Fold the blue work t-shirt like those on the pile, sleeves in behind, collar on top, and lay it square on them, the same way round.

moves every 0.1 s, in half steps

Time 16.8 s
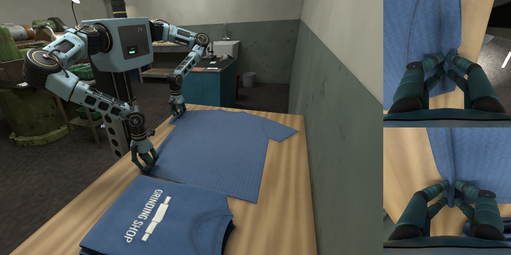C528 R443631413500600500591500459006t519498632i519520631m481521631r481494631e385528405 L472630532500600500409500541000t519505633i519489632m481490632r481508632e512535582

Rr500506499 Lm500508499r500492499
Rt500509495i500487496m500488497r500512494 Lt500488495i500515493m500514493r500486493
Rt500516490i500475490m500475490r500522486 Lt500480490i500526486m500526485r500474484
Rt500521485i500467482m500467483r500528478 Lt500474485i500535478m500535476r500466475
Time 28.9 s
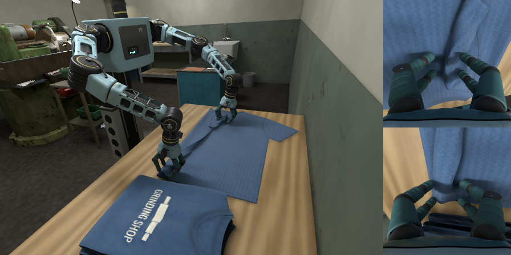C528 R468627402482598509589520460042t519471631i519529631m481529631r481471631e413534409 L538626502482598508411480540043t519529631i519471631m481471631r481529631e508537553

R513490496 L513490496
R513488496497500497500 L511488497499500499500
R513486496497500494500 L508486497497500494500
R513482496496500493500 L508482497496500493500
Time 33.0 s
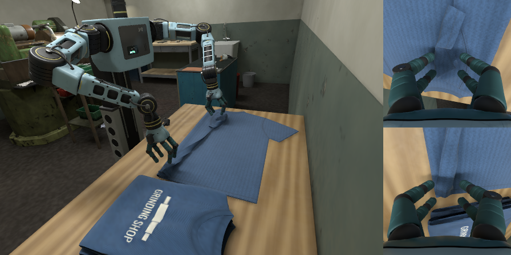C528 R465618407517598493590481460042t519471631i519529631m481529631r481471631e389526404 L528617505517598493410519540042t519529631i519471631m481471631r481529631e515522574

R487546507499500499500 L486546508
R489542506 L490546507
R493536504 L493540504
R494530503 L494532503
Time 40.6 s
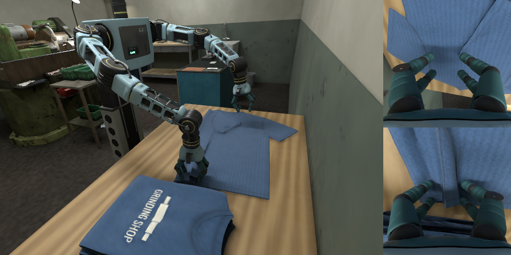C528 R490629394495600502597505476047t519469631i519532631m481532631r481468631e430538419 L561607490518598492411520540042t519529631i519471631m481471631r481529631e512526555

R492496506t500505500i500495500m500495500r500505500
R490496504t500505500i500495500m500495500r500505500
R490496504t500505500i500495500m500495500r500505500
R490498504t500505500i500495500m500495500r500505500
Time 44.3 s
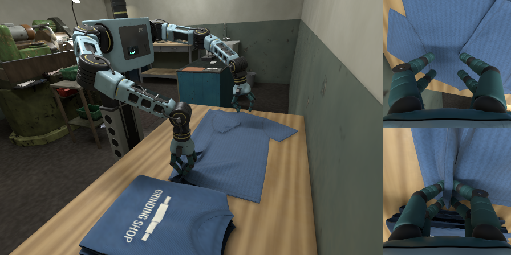C528 R483623397496600501597505476001t519495632i519512632m481510633r481493632e418533411 L561607490518598492411520540042t519529631i519471631m481471631r481529631e512526555

R473490513501506504500
R467494513501508504500
R465496515503508506500
R462498515503508506500
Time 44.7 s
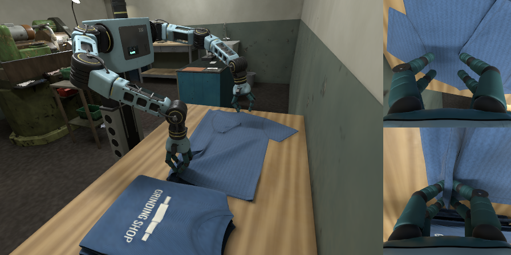C528 R478622398494600502596507473001t519495632i519512632m481510633r481493632e414532409 L561607490518598492411520540042t519529631i519471631m481471631r481529631e512526555

R463498517503510506500
R466500514
R470504513503506503500e490496496
R475510511
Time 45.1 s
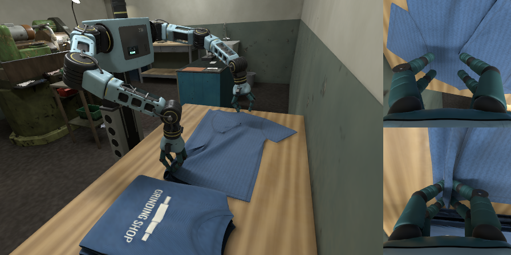C528 R473622400492600504595509469001t519495632i519512632m481510633r481493632e410531407 L561607490518598492411520540042t519529631i519471631m481471631r481529631e512526555

R479516510501502501500
R483520508
R486520506
R490518504
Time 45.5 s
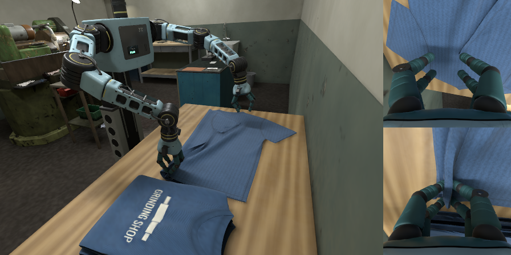C528 R470625401491600504594510468001t519495632i519512632m481510633r481493632e409531407 L561607490518598492411520540042t519529631i519471631m481471631r481529631e511526555

R493512504
hold
hold
hold
hold
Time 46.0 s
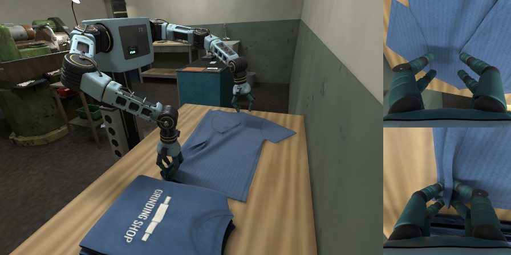C528 R469627402491600504594510468001t519495632i519512632m481510633r481493632e409532407 L561607490518598492411520540042t519529631i519471631m481471631r481529631e511526555

R499504501499504499500
R497508503497506494500
R497512503494510492500
R497516503493512487500
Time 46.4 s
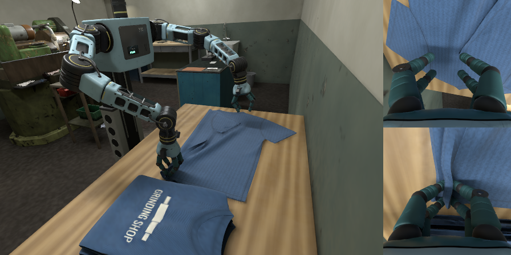C528 R469628402494600503593507464001t518495632i519512632m481510633r481493632e408532407 L561607490518598492411520540042t519529631i519471631m481471631r481529631e511526555

R497516503494512489500
R497516503494510489500
hold
hold
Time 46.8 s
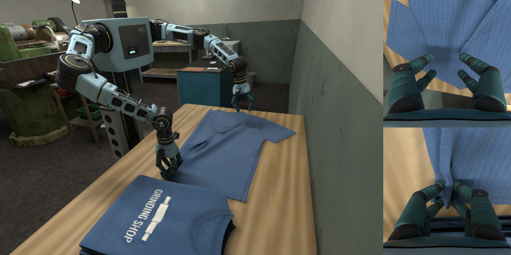C528 R469629402500600500591500460000t518495632i519512632m481510633r481493632e406532407 L561607490518598491411520540042t519529631i519471631m481471631r481529631e511526554

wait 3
Rt500523486i500464478m500465477r500533478
Rt500510493i500478488m500479487r500518488
Rt500486500i500505498m500507498r500491498
Rt500471500i500523499m500525499r500473499
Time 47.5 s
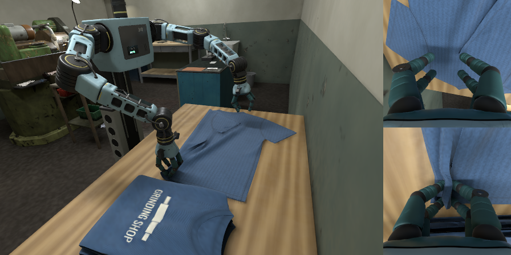C528 R470630402501600500591499459002t518493631i519511631m481510631r481492631e405532407 L561607490518598492411520540042t519529631i519471631m481471631r481529631e511526554

Rt500470500i500528499m500529499r500470499
Rt500473499i500530500m500531500r500474500
Rt500489498i500523498m500524498r500489499
Rt500498500i500515498m500518498r500497500
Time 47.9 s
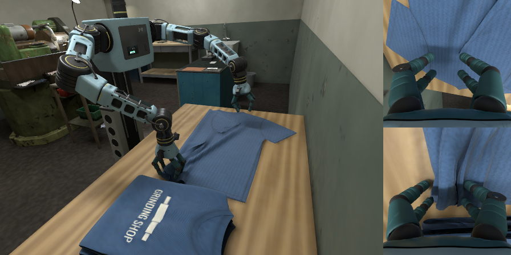C528 R469630402500600500591500459063t518460631i519539630m481537630r481463631e405533407 L561607490518598492411520540042t519529631i519471631m481471631r481529631e511526554

Rt500503501i500504500
Rt500503501i500494502m500506500
Ri500491501m500501500
Ri500491501m500497501
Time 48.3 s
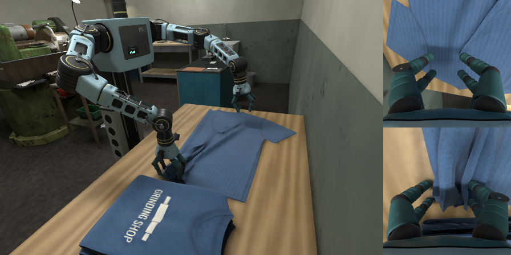C528 R469631402500600500591500459061t518463631i519541631m481548629r481464631e405533407 L561607490518598492411520540042t519529631i519471631m481471631r481529631e511526555

Ri500493501m500494502
Rm500490502
Ri500496500m500491501
Ri500497500m500491501
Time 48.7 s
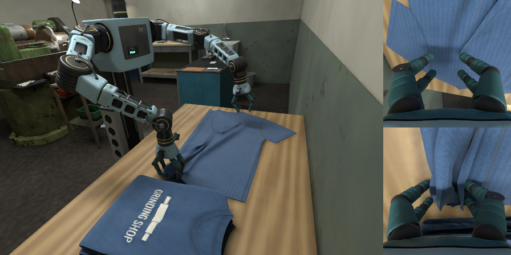C528 R469631402500600500591500459055t518463631i519535631m481540631r481464631e405533407 L561607490518598492411520540042t519529631i519471631m481471631r481529631e511526555

Rm500493501
Ri500499500m500494500
hold
Ri500501500
hold
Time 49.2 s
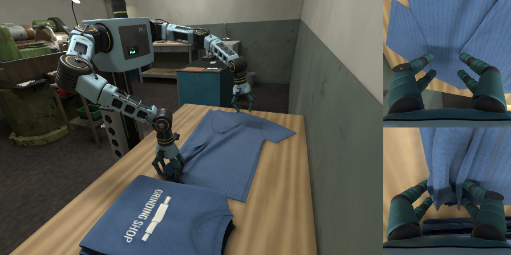C528 R469631402500600500591500459055t518463631i519535631m481534631r481464631e405533407 L561607490518598492411520540042t519529631i519471631m481471631r481529631e511526555

Ri500502500
hold
Ri500502500m500499501
Ri500502500
Rm500500501
Ri500502500
Ri500501500m500501500
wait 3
R497500503t500491500i500510500m500512500r500491501
Rm500514499r500490500
R496500504m500516499
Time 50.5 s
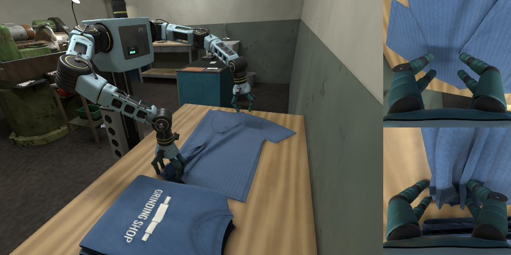C528 R469631402500600500591500459071t518456631i519543631m481543631r481457631e405533407 L561607490518598492411520540042t519529631i519471631m481471631r481529631e511526555

R494498503m500512499
Ri500503500m500508499
R496494501t500499500
R497492503i500501500m500502500
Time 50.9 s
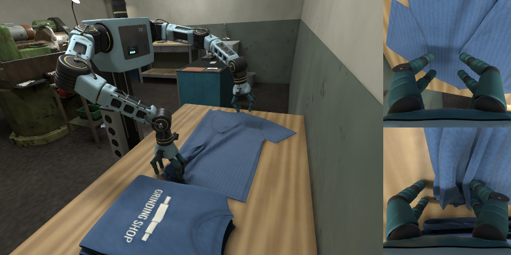C528 R469630402500600500591500459076t518454631i519546631m481552630r481454631e405532407 L561607490518598492411520540042t519529631i519471631m481471631r481529631e511526555

R497488503m500497501
R497482503m500494501
R497474503
R497466503
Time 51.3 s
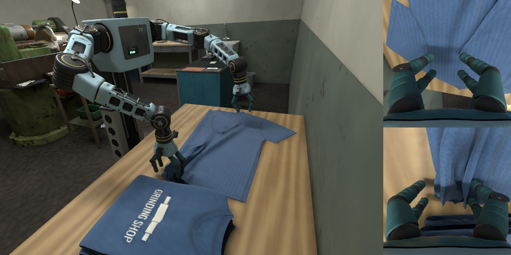C528 R468627402500600500591500459076t518454631i519546631m481548631r481454631e403531406 L561607490518598492411520540042t519529631i519471631m481471631r481529631e511526555

R499462504m500498500
R500460503
R500460503
R503458500
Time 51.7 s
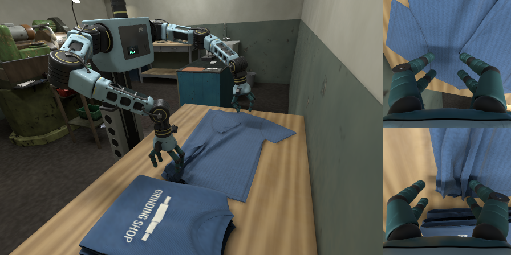C528 R468621402500600500591500459076t518454631i519546631m481547631r481454631e401529405 L561607490518598492411520540042t519529631i519471631m481471631r481529631e511526555

R507458499
R513458496
R518456493e513486499
R525454492e521482499
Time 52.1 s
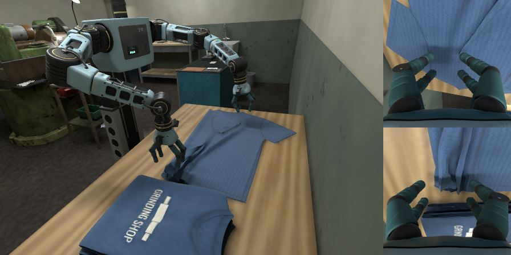C528 R470615401500600500591500459076t518454631i519546631m481547631r481454631e401527405 L561607490518598492411520540042t519529631i519471631m481471631r481529631e511526555

R531452489
R534452486
R534452486
R525464492
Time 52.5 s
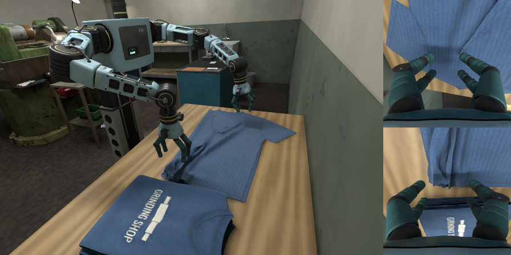C528 R476607399500600500591500459076t518454631i519546631m481547631r481454631e404524404 L561607490518598492411520540042t519529631i519471631m481471631r481529631e512526555

hold
hold
hold
hold
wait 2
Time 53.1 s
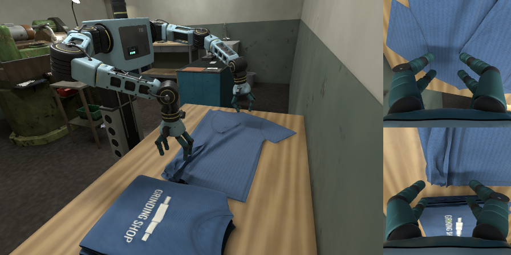C528 R477606398500600500591500459076t518454631i519546631m481547631r481454631e405523405 L561607490518598492411520540042t519529631i519471631m481471631r481529631e512526555

R497500506 L496498507 B501499500
R496498507 L493498510 B503499499
R496500510 L493498513 B504499499
R494500511 L491500514 B505498499
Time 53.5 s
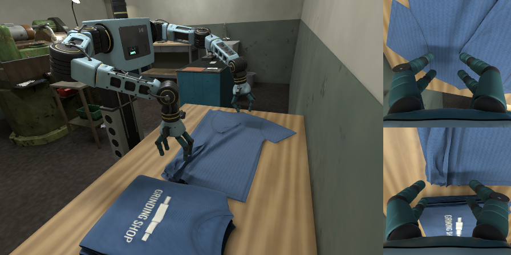C528 R478606398500600500591500459076t518454631i519546631m481547631r481454631e406524404 L562607490518598492411520540042t519529631i519471631m481471631r481529631e513526555

R493498516 L491500517 B506497499
R490498518 L489498520 B506497499
R489498520 L486498523500498500500e507486518 B507497498
R487498524500498500500 L484498527 B508496498
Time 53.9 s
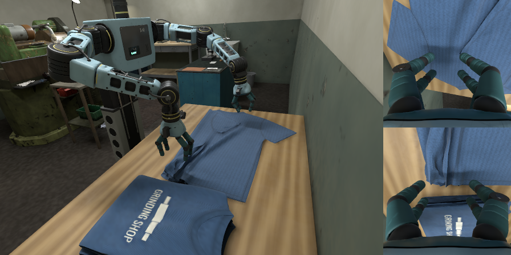C528 R477606398500600500591500459076t518454631i519546631m481547631r481454631e406523401 L562607489518598492411520540042t519529631i519471631m481471631r481529631e516524556

R486498525 L483500531 B510496498
R487500527 L483500531 B510496498
R486500528 L482498532 B511495497
R484498532 L479498535501498501500 B512495497
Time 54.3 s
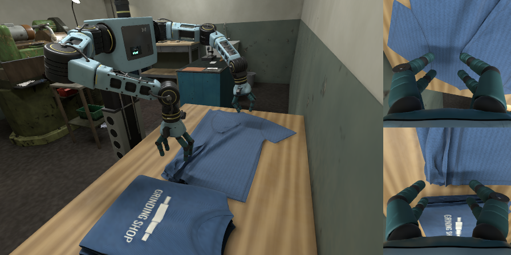C528 R478606397500600500591500459076t518454631i519546631m481547631r481454631e406523397 L562607489518598491411520540042t519529631i519471631m481471631r481529631e520522557

R482498532500498500500 L476498538 B513495498
R482498535 L477500540 B513495498
R482498535 L477500542500498500500 B513494497
R482498538 L474500542 B514494496
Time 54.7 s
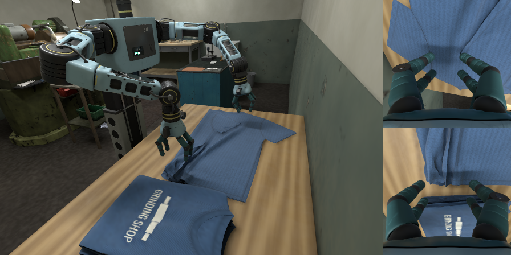C528 R478606397500600499591500459076t518454631i519546631m481547631r481454631e406523392 L562607489518598492411520540042t519529631i519471631m481471631r481529631e526520558

R479498538500498500500 L473498544 B515493497
R480500540 L473498544 B515493497
R479500541501498501500 L474500545501498501500 B515493497
R479500541 L473500547 B515494496
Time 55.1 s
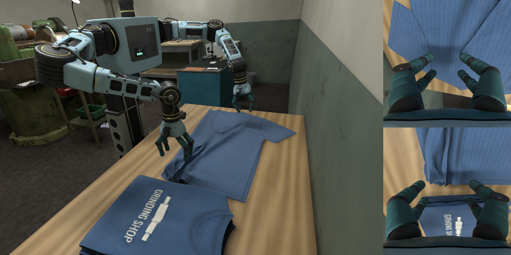C528 R478606397500600499591500459076t518454631i519546631m481547631r481454631e407523387 L562607489519598492411520540042t519529631i519471631m481471631r481529631e530518559

R477498542500498500500 L472500548 B516493496
R477498542501498499500 L472498548500498500500 B516493496
R477498542 L472498548500498500500 B516493497
R477500542501498501500 L472498548 B516493497
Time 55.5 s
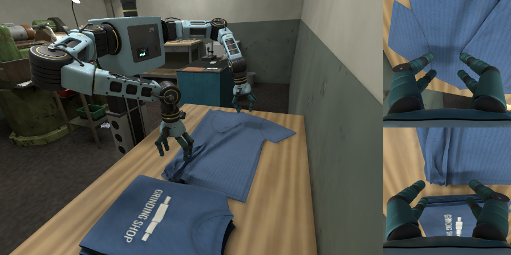C528 R478606397500600500591500459076t518454631i519546631m481547631r481454631e408523381 L562607489519598492411521541042t519529631i519471631m481471631r481529631e535517559

R479498544 L472500548 B516493497
R479500541500498500500 L472500548501498501500 B516493496
R479498541500498500500 L473500547 B516494496
R479500541 L473498547 B516494497
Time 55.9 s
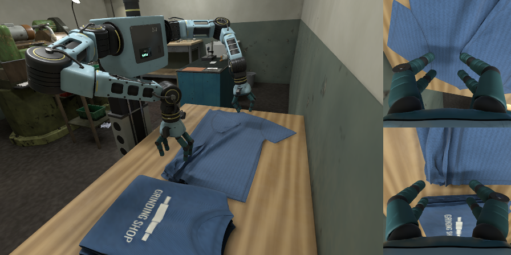C528 R478606397500600500591500459076t518454631i519546631m481547631r481454631e409523375 L562607489518598492411520541042t519529631i519471631m481471631r481529631e539516559

R479500541500498500500 L473500544500498500500 B515494497
R479500541 L473500544 B514493497
R479498538 L473500544500498500500 B514493497
R479498535500498500500 L473498541 B514494497
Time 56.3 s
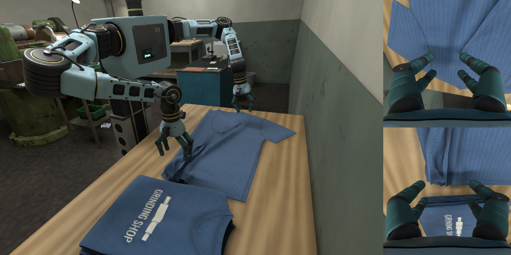C528 R477606398500600500591500459076t518454631i519546631m481547631r481454631e411524370 L561607489519598492411520541042t519529631i519471631m481471631r481529631e541515560

R480500534 L476500538499498501500 B513495497
R483500534501498501500 L479500538 B512495497
R483498534e504496499 L480500537501498501500 B512495497
R484498530500498500500 L480498534e491492523 B511495498
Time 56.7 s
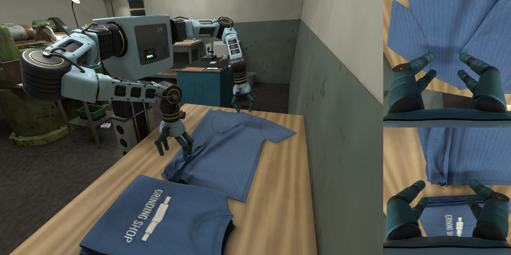C528 R477606398500600500591500459076t518454631i519546631m481547631r481454631e413524365 L562607489518598492411520541042t519529631i519471631m481471631r481529631e543516561

R486498528 L480500531501498501500 B510496498
R486500525500498500500 L483498528500498500500 B509496498
R486500525 L483500528 B509496498
R487500521 L484498524 B508496498
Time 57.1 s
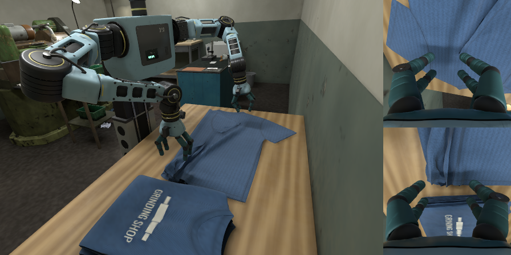C528 R477606398500600500591500459076t518454631i519546631m481547631r481454631e415524362 L561607490518598492411520540042t519529631i519471631m481471631r481529631e544515560

R490500518 L486500520 B507497498
R490500516 L489498517 B505498499
R491498514 L490500516 B504498499
R493498513 L491498514 B504499499
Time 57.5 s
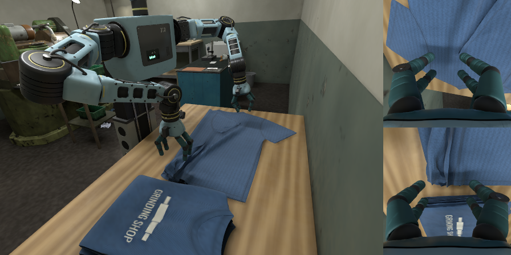C528 R477606398500600500591500459076t518454631i519546631m481547631r481454631e416524360 L561607490518598492411520541042t519529631i519471631m481471631r481529631e544515561

R494498508 L493498510 B503499500
R497500506 L496500507
L499500504500498500500
hold
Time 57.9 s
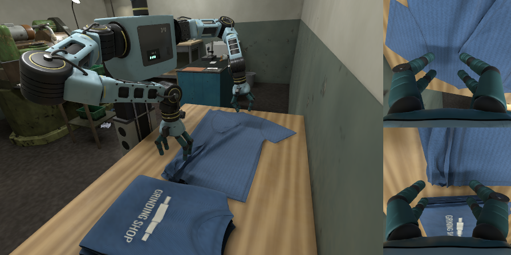C528 R477606399500600500591500459076t518454631i519546631m481547631r481454631e417524359 L561607490518598492411520540042t519529631i519471631m481471631r481529631e544515561

hold
hold
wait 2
R499498501
Re497508500 Le499508504
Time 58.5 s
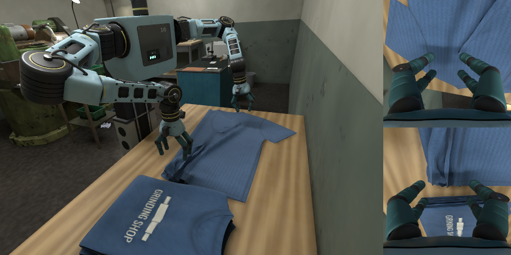C528 R477606399500600500591500459076t518454631i519546631m481547631r481454631e417524359 L561607490518598492410520540042t519529631i519471631m481471631r481529631e544515561

Re496514499 L499496501e496516507
R497498500e493520499 Le494524511
Re493524499 Le493528513
Re490528499 Le491534514
